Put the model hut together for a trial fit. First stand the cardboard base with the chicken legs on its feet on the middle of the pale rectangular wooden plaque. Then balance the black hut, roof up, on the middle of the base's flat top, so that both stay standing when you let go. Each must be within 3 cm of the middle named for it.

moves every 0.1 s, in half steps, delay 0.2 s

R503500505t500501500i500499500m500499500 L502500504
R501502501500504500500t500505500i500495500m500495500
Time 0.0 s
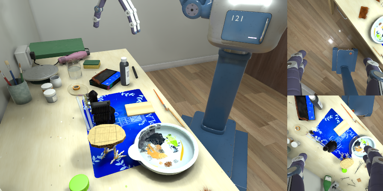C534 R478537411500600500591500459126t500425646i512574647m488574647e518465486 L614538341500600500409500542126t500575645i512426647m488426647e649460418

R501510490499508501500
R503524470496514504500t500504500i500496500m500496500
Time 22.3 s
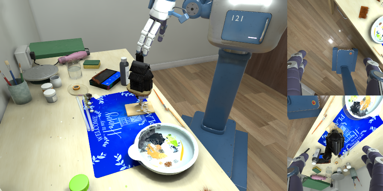C534 R508551411475596512454500411125t500429646i512570647m488570646e555455473 L614538341500600500409500542126t500575645i512426647m488426647e649460418

hold
hold
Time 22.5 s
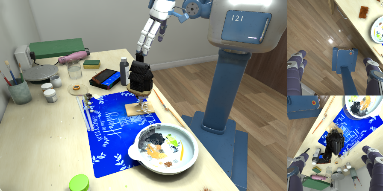C534 R508551411475596512454500411125t500429646i512570647m488570646e555456473 L614538341500600500409500542126t500575645i512426647m488426647e649460418

hold
hold
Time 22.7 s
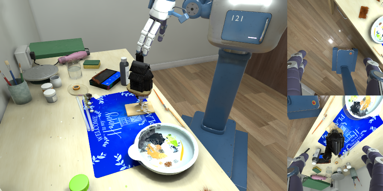C534 R508551411475596512454500411125t500429646i512570647m488570646e555456473 L614538341500600500409500542126t500575645i512426647m488426647e649460418

hold
hold
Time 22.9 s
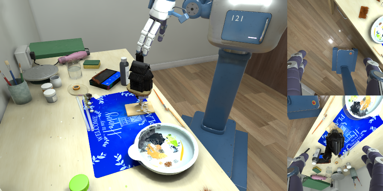C534 R508551411475596512454500411125t500429646i512570647m488570646e555456473 L614538341500600500409500542126t500575645i512426647m488426647e649460418

hold
hold
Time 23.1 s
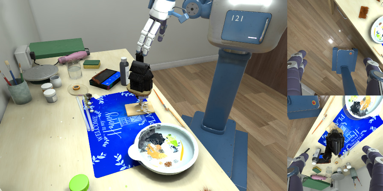C534 R508552411475596512454500411125t500429646i512570647m488570646e555456473 L614538341500600500409500542126t500575645i512426647m488426647e649460418

done
